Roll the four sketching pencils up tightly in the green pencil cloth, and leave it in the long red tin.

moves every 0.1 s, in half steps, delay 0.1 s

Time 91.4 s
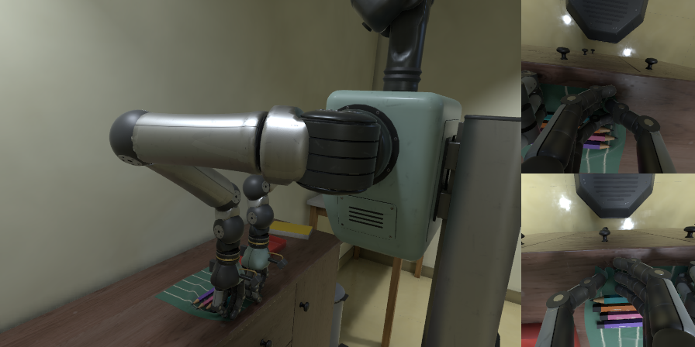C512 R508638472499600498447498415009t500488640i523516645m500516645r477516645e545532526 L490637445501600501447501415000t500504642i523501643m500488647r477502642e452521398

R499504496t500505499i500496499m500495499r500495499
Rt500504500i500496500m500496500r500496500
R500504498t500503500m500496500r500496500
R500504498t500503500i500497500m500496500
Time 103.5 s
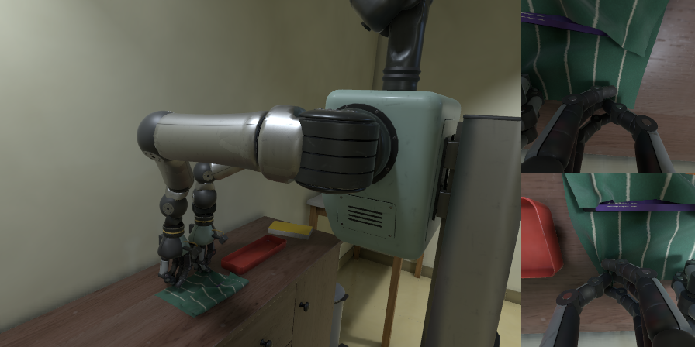C512 R465633501500600500447500415000t500497642i523500643m500512647r477499643e530529512 L448635474500600501447501415000t500501642i523503642m500489648r477503643e460521412

Ri500499500m500485495 Lt500505502i500494503m500506499r500494503
Lt500503501
Rr500499500 L500498498t500503501i500497501m500503499r500497501
Rt500512494i500499500 L497498497t500510501i500490501m500494499r500490501
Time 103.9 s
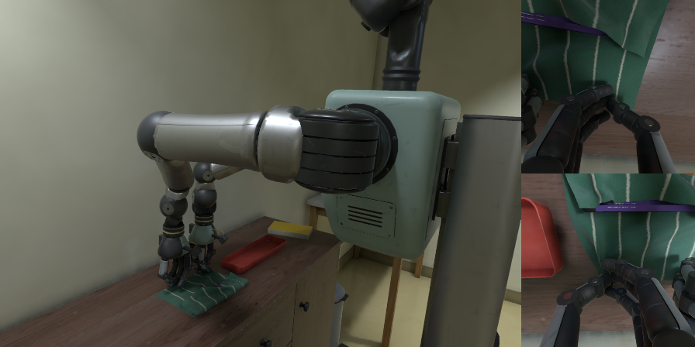C512 R465633501500600499447500415000t500497642i523499643m500512648r477498643e530529512 L449635474500600500447501415000t500506643i523497646m500492648r477497646e460521412

L493498494t500519501i500481501m500487499r500481501
L491498494t500521500i500481500m500481499r500481500
Ri500499499m500484494r500499499 L493498494502500500500t500515500i500485500r500485500
Rt500512493 L493498494m500492500
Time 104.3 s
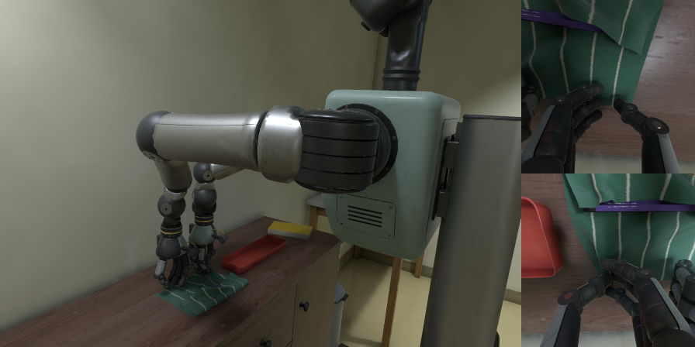C512 R465633501500600499447500415000t500497642i523499643m500513648r477498643e530529512 L447635474500600501447501415028t500523645i523479646m500478647r477479647e459521411

Ri500499500r500499500 L493498494
L495500495500500498500t500501500
L497504495
Rm500483494 L498506498
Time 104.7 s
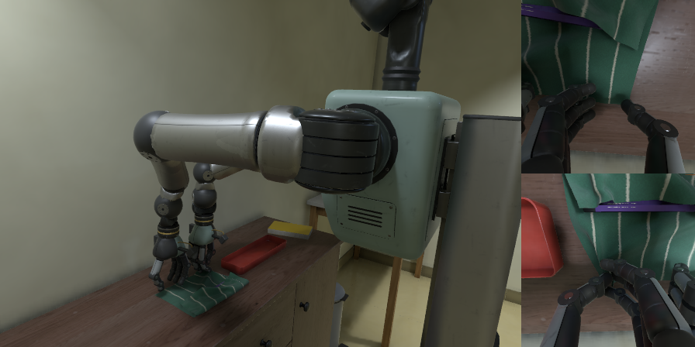C512 R465633501500600499447500415000t500497642i523498643m500513648r477497643e530529512 L445635473501600501447502415037t500528645i523473647m500473647r477474647e459521410

L500506498
L502506498
Ri500499499 L502506498
hold
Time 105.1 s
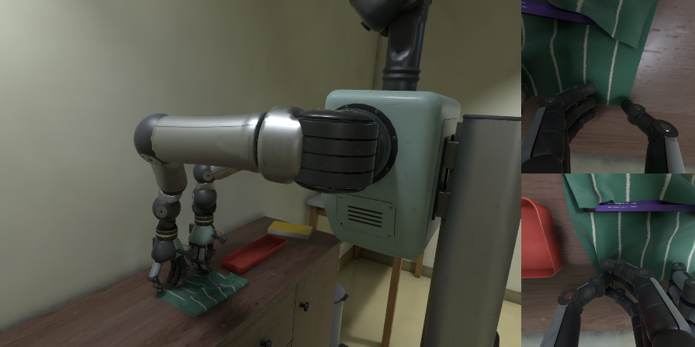C512 R465633501500600499447500415000t500497642i523498643m500512648r477497643e530529512 L445637473501600501447502415037t500528645i523473647m500473647r477474647e459523410

hold
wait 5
L500500498
L501504496
L503508497
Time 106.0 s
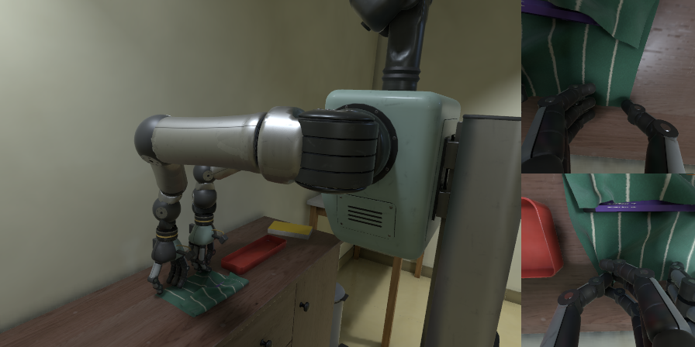C512 R465633501500600499447500415000t500497642i523497642m500512648r477497643e530529512 L445637473501600501447502415037t500528645i523473647m500473647r477474647e459523410

L502508498
L502508498
Lt500500501
hold
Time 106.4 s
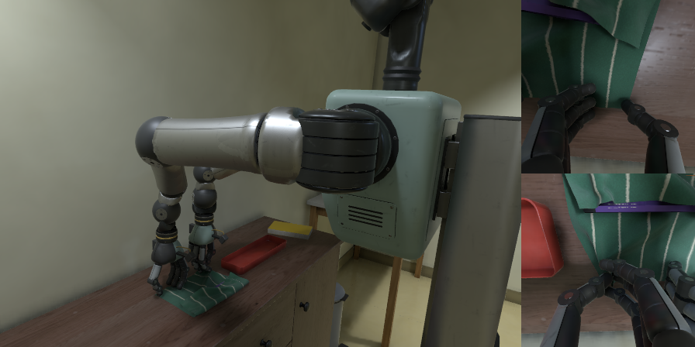C512 R465633501500600500447500415000t500497642i523497642m500512648r477497643e530529512 L445638473501600502447502415037t500528644i523474646m500474647r477474647e459524411

hold
L504508499t500498500i500503500m500503500r500503500
L506506501i500501500m500502500r500502500
L508506502t500491498i500504499m500505499r500505499
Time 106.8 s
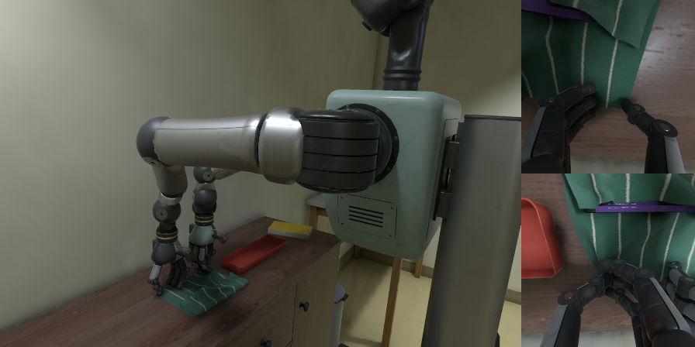C512 R465633501500600499447500415000t500497642i523497642m500512648r477497643e530529511 L445638473501600501447501415036t500528645i523475646m500474647r477475647e459524411

L508506502t500485496i500507498m500507498r500507498
L509506504t500484495i500508498m500508498r500508498
L509504504t500488497i500507499m500507499r500507499
L508504502500500502500t500492498i500506500m500506500r500506499
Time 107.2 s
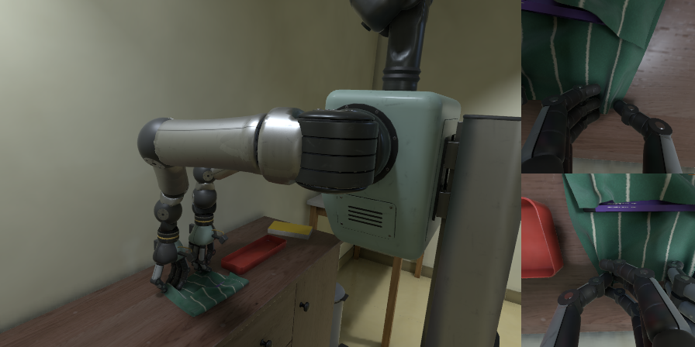C512 R465633501500600499447500415000t500497642i523497642m500512648r477497643e530529512 L446638474501600501447502415012t500513641i523483644m500483644r477483645e460524412

L508504502t500494499i500505500m500505500r500505500
L506506499t500495499i500505500m500505500r500505499
L506506499t500495500i500504500m500504500
L506506499t500496499i500504500m500504500r500504499
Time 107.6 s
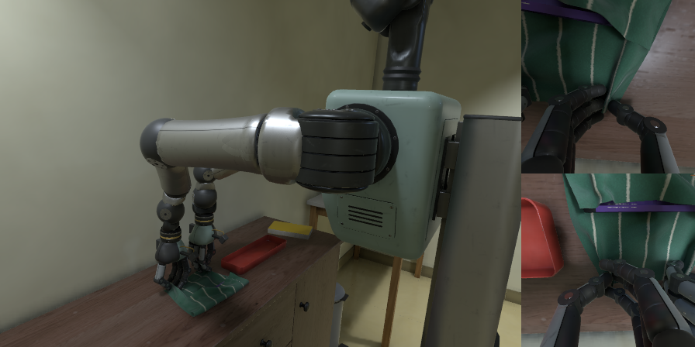C512 R465633501500600499447500415000t500497642i523497642m500512648r477497643e530529512 L447639475500600502447501415001t500507640i523489644m500489644r477489644e461525413

L506506501t500496499r500504500
L506506499t500495499i500503500m500504500
L506506499r500503500
Lm500504500
Lt500494498i500502500m500505500r500502500
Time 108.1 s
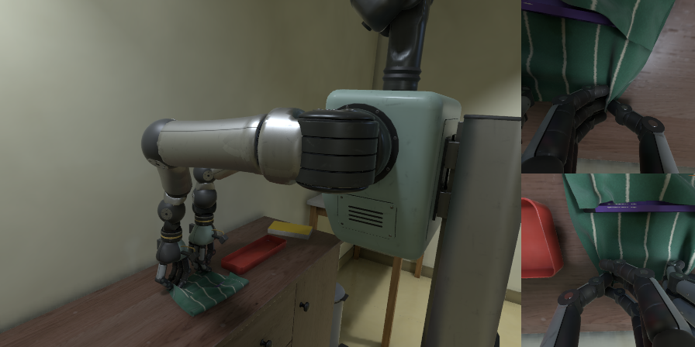C512 R465633501500600500447500415000t500497642i523497642m500512648r477497643e530529512 L447639476500600501447501415000t500507641i523492644m500490644r477493644e461525413

Lm500505499r500502500
Lt500493497i500502500m500506499
hold
Lr500501500
Li500501500
Lt500492497
Lt500490496i500502499m500507498r500502499
L504504499m500508498
L506502499t500489495i500502499r500502499
L506502499i500502500m500509498
L504500499
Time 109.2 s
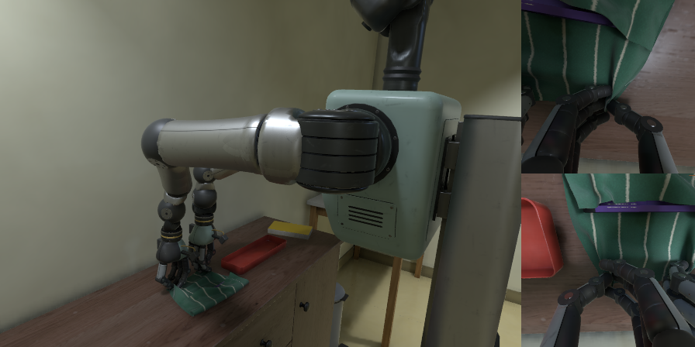C512 R465633501500600499447500415000t500497642i523497642m500512648r477497643e530529512 L447638476500600501447501415000t500506641i523497643m500489645r477497643e461525413

Lm500510497r500501500
Lt500489495i500501500
Lr500501500
Li500501500m500511497r500501500
Li500502500r500502500
Lt500489494
Lt500488494m500512496
hold
R502494498 L505494497i500501499
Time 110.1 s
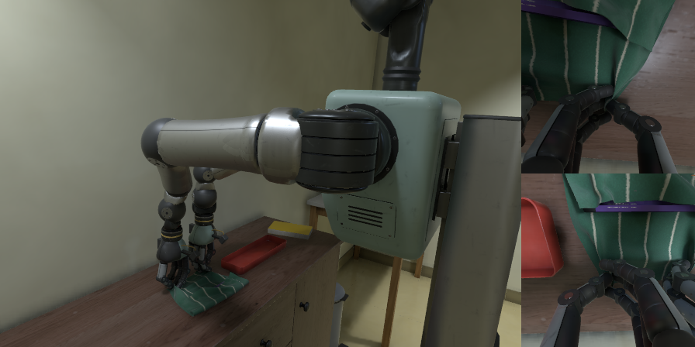C512 R465633501500600499447500415000t500497642i523497642m500512648r477497643e530529512 L447638476500600501447501415000t500505642i523499643m500489646r477500643e461524413

R504486499 L510478494r500501500
R504480499 L510466494t500488494m500513496
R505478497 L510462494i500501500
R505482495 L509472496m500514495
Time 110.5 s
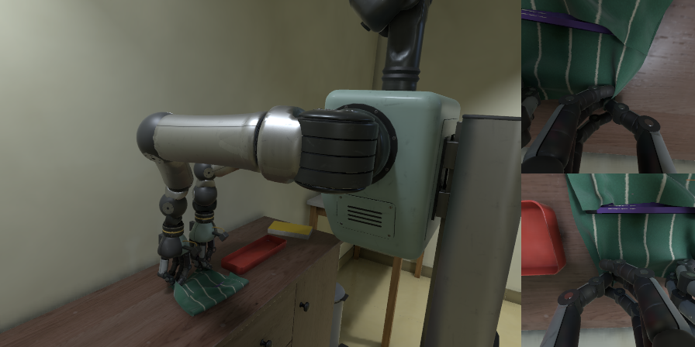C512 R465630501500600499447499415000t500497642i523497642m500512648r477497643e531527513 L449632475500600501447501415000t500503642i523500643m500487647r477501643e459520411

L505486497t500489494m500515495r500501500
R502498500 Li500502500
hold
Lt500489494m500516494
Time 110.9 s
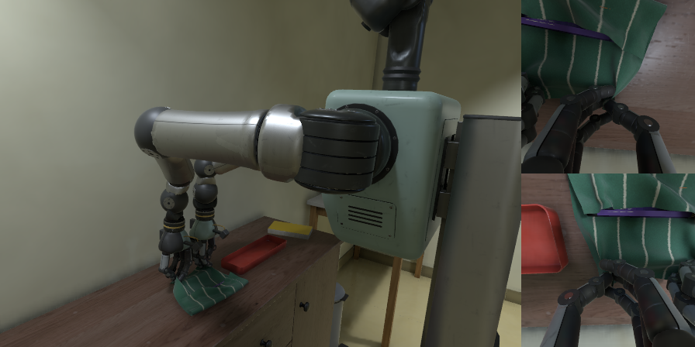C512 R465629501500600499447499415000t500497642i523497642m500512648r477497643e531526513 L449631475500600501447501415000t500503642i523501643m500487648r477501643e459519410

hold
Lr500501499
R507484495 L508484494
R517462489 L515462487r500501500
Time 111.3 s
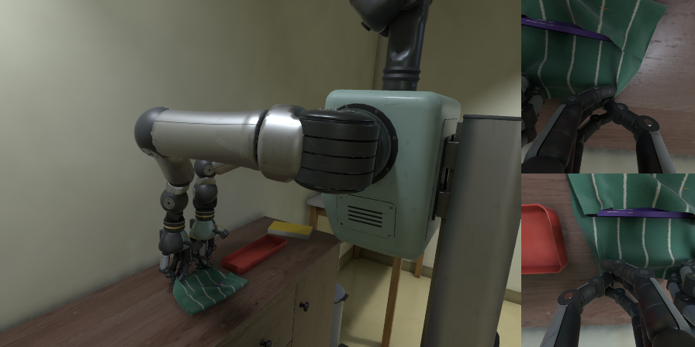C512 R466628500500600499447500415000t500497642i523497642m500512648r477497643e531526514 L449630475500600501447501415000t500503642i523501643m500487648r477502642e458518410

R522448486 L521448482
R524444485e511466517 L523444481
R528450484e511458515 L527450480498500498500
R533458481e513458515 L530458478
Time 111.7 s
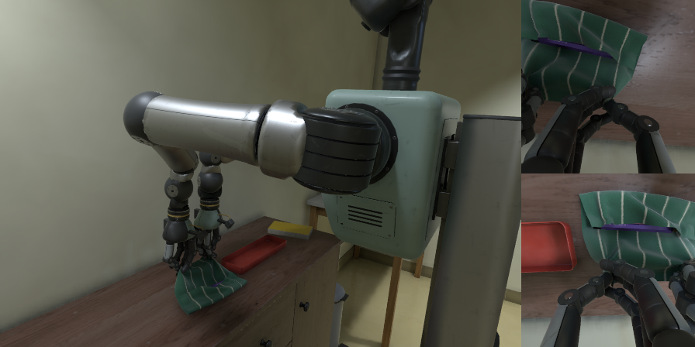C512 R471617497500600500447499415000t500497642i523497642m500512648r477497643e535517519 L454619471500600501447501415000t500503642i523502643m500487648r477503643e455511404

R538470476 L538468476e495472485
R544478471500500500500 L546478471e494478482
R550484470e514476511 L550484468
R552488471e512474509 L550488468
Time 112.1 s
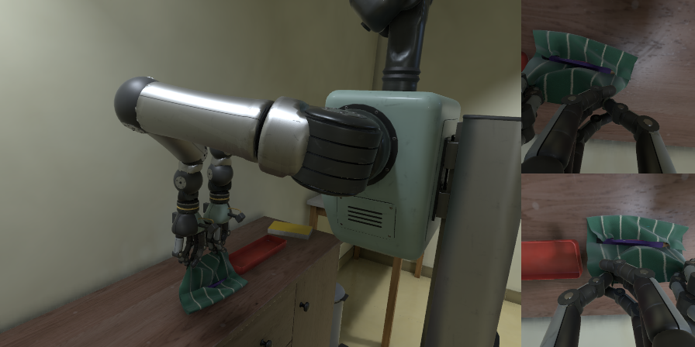C512 R479612492499600500447499415000t500498642i523497642m500512648r477497643e539513522 L462614466501600501447501415000t500503642i523502643m500487648r477503643e454506401

R550496468 L550496468
R550506468 L551506467
R548510470 L548512468
R550516470 L548516470
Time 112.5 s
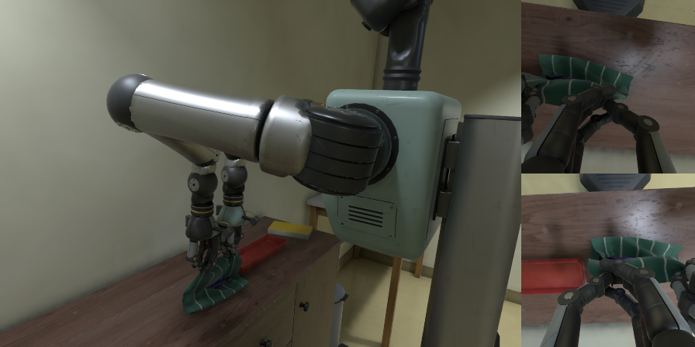C512 R490613485499600500447499415000t500498642i523497642m500512648r477497643e543511526 L474614458501600501447501415000t500503642i523502643m500487648r477503643e452506396

R547524472 L547522472
R543530473 L543530473
R541534474e500518502 L541536474
R538538476 L539540474
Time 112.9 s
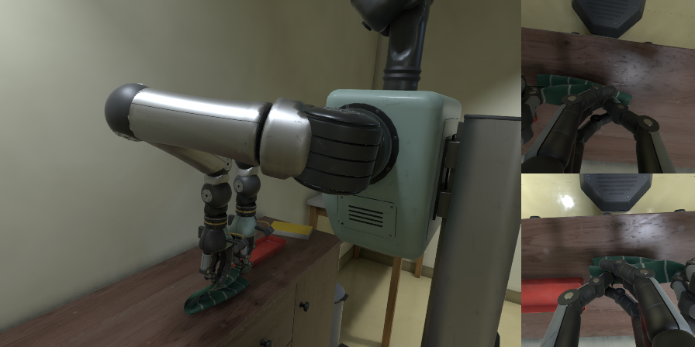C512 R500619479500600500447500415000t500498642i523497642m500512648r477497643e544515527 L483621452501600501447501415000t500503642i523502643m500487648r477503643e452511396

R529528482t500508495i500503501m500487494r500503500 L527530480t500493496i500497501m500513495r500497501
R516512493t500494500i500514504m500498497r500515503 L513514489t500506501i500486503m500502498r500486503
R506500501t500479502i500521504m500510498r500520503 L503500495t500521503i500480503m500490499r500476504
R503498503t500475503i500525503m500514499r500524503 L499498496t500524503i500479502m500486499
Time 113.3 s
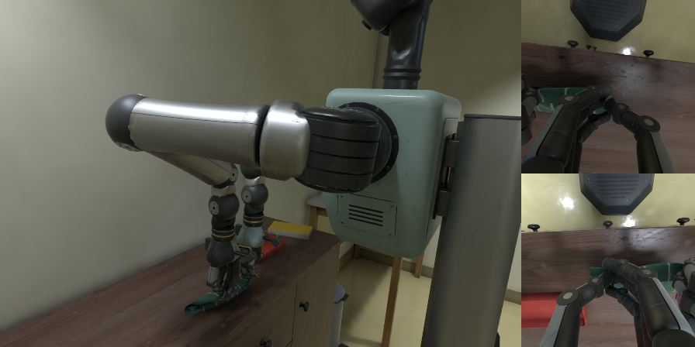C512 R504623478500600500447500415004t500492642i523509645m500513646r477508645e544518527 L486625450501600501447501415005t500509643i523491645m500486647r477491645e452514396

R503498503t500479502m500514500r500518502 L497498495t500521502i500483501m500486500r500483501
R503498503m500507500 L499498496t500511501m500493500
R503500503t500495500 L499498494t500505500
R503498503t500499500i500501500 L499498494t500501500i500499500m500501500r500499500
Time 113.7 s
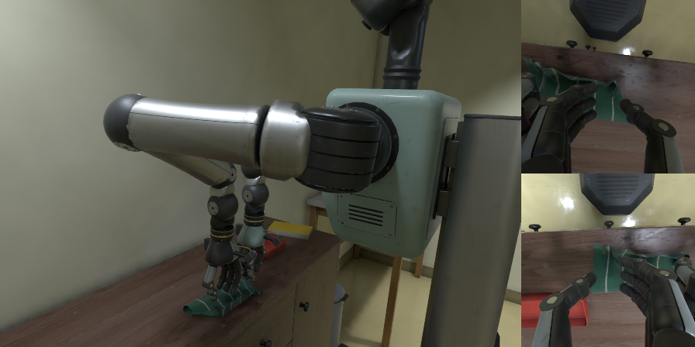C512 R504623478500600500447500415036t500472645i523526647m500526646r477525647e545518528 L486625449501600501447501415036t500528645i523474646m500474647r477475646e451514395

R500488510500496500500t500497500i500504500m500503500r500504500 L491488486t500503500i500497500m500498500r500497500
R493472521500488500500i500503500m500502500r500503500 L479472468500502502500i500498500r500498500e489472467
R487468520500470500500t500496500i500504500m500504500r500504500 L472464453500506502500t500503500i500496500m500496500r500496500
R482478506500450500500t500494500i500506500m500506500r500506500 L471466440500512500500t500506500i500494500m500494500r500494500
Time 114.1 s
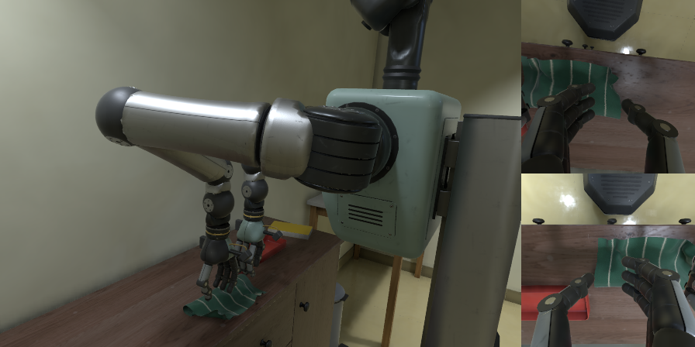C512 R503620482500600499453499412040t500470645i523529647m500528647r477528647e546515529 L482621444500600500446501416040t500530645i523472646m500472647r477473647e450511392

R479490495500436500500t500492500i500508500m500508500r500508500 L473470432500520500500t500509500i500491500m500492500r500491500
R476494490502428500500 L471470428500524500500m500493500
R476496486500424500500e471480473 L472472426500526500500
R476498486500422500500e473478473 L474474424498526500500e498474420
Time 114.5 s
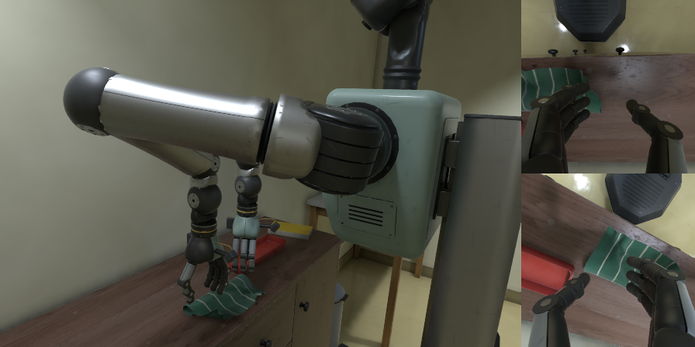C512 R497618480500600500507500400055t500463645i523536647m500536647r477536647e542510525 L475614428501600501432501427056t500538645i523464646m500464647r477464647e446504370

R476498488500420502500e475482474 L474472426498526500500e504474421
R478498489500424502500 L473472428498524502500
R478500487500428500500 L474472426498524502500
R476502486500430500500 L474472426500526500500e515506399
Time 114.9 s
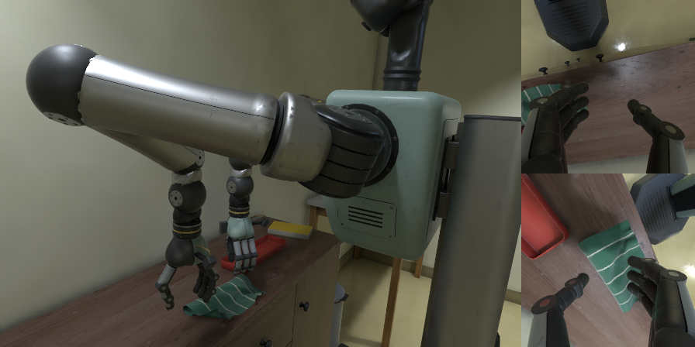C512 R492618478500600500560500420056t500462645i523537647m500536647r477536647e537507520 L469608412500600500419500441057t500538645i523463646m500463647r477463647e448500351

R476508480500440502500 L478476433500524500500e517516407
R476514478500456502500 L483480447498518500500
R477522476500472500500 L489486467498512502500
R477530476 L497494487
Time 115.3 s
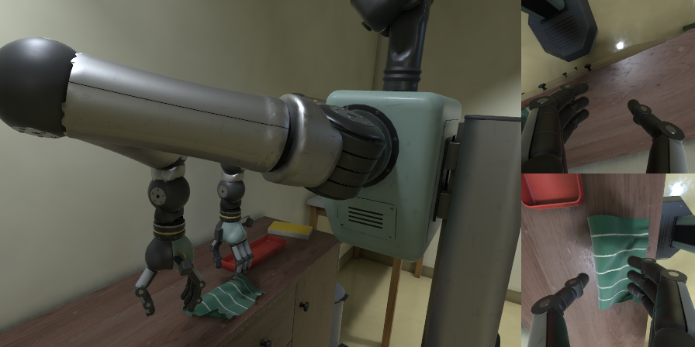C512 R486621473500600500584500446056t500462645i523537647m500536647r477536647e531507513 L464604400501600500412501453057t500538645i523463646m500463647r477463647e451502334

R484526482
R494512490500500502500 L502498502500500500500
hold
hold
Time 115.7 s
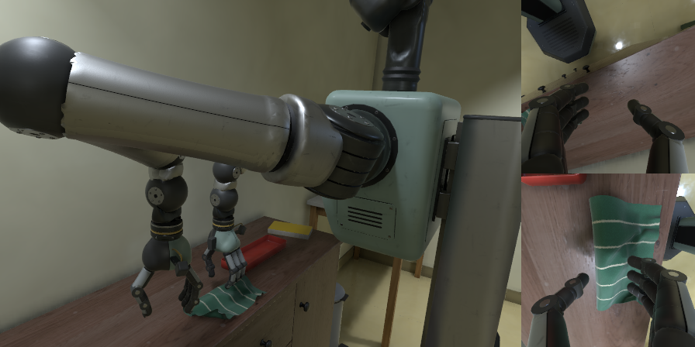C512 R483625471500600500585500447056t500462645i523537647m500536647r477536647e529510510 L464604400501600500411501454057t500538645i523463646m500463647r477463647e452502334

hold
hold
R503498503
L502498502
R503498503
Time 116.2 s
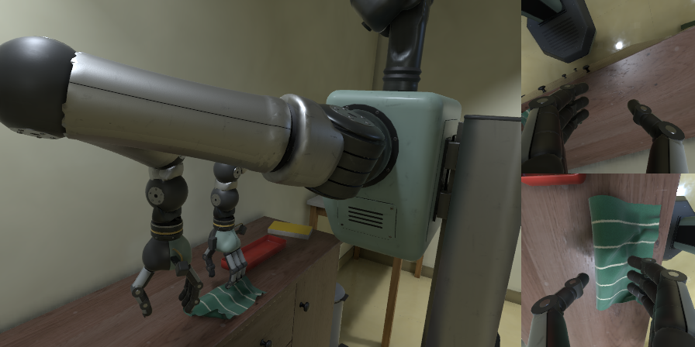C512 R483624471500600500585500447056t500462645i523537647m500536647r477536647e529510510 L464604400501600500411501453057t500538645i523463646m500463647r477463647e452502334

hold
hold
R502502500
R502518498498500498500
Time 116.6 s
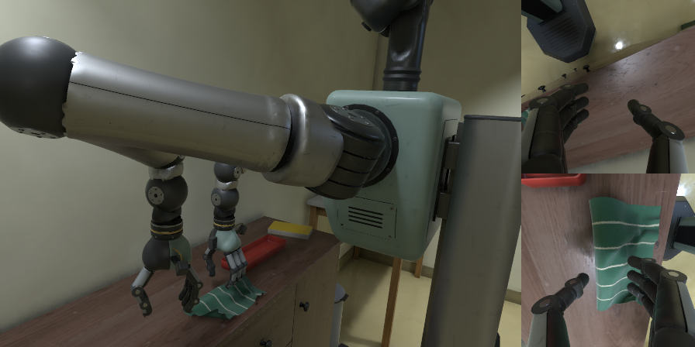C512 R483625471500600500585500447056t500462645i523537647m500536647r477536647e529510511 L464604400500600500411501453057t500538645i523463646m500463647r477463647e452502334

R502536498497500495500
R502542498
R502538500t500502500i500498500m500498500r500498500
R502528500t500503500 L504498501
